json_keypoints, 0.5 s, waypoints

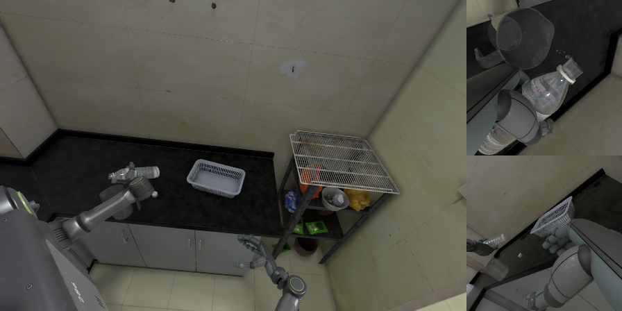R 560 36 143, -55 81 -21, 83 56 0, 94, tips 18 0 148, 25 112 149, 5 112 149, -15 113 145, -32 110 129. L 436 661 232, 45 89 3, 32 -19 93, 6, tips 15 -34 146, 25 -62 148, 5 -54 146, -14 -65 144, -33 -83 129. Camera 199 -145 1038, 58 45 -68, 68 -72 10
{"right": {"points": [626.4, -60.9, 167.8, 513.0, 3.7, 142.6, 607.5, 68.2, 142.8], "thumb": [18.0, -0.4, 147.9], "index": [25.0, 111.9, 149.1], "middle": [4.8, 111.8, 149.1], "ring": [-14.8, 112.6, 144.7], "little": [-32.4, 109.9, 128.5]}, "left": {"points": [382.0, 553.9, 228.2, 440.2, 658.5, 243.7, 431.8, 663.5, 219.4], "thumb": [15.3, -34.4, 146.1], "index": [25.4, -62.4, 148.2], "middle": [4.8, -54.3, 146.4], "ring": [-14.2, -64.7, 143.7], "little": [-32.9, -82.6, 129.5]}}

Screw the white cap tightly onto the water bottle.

{"right": {"points": [625.8, -60.8, 168.9, 512.9, 4.1, 142.3, 607.9, 68.2, 142.2], "thumb": [18.1, -0.4, 148.2], "index": [24.9, 112.7, 149.6], "middle": [4.7, 112.5, 149.1], "ring": [-14.9, 112.9, 144.7], "little": [-33.3, 114.3, 127.3]}, "left": {"points": [385.4, 552.3, 226.1, 440.6, 658.0, 242.6, 436.6, 661.2, 223.2], "thumb": [19.1, -48.7, 143.2], "index": [24.3, -52.9, 144.9], "middle": [4.9, -53.7, 146.2], "ring": [-14.1, -64.0, 143.4], "little": [-32.9, -81.8, 129.4]}}
